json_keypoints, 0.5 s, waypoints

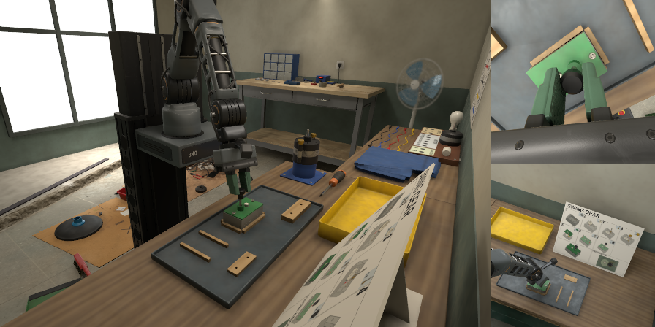R 493 -145 108, 33 -11 -94, -31 -95 0, 22. Base. Camera 932 -618 432, -62 69 -37, 74 67 2
{"arm": {"points": [454.0, -131.9, 220.4, 499.7, -125.0, 107.7, 486.6, -164.6, 107.7]}, "base": [0.0, 0.0, 0.000]}

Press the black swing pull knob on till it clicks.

{"arm": {"points": [454.0, -131.7, 207.8, 496.3, -135.1, 95.1, 490.0, -154.1, 95.1]}, "base": [0.1, 0.0, 0.000]}
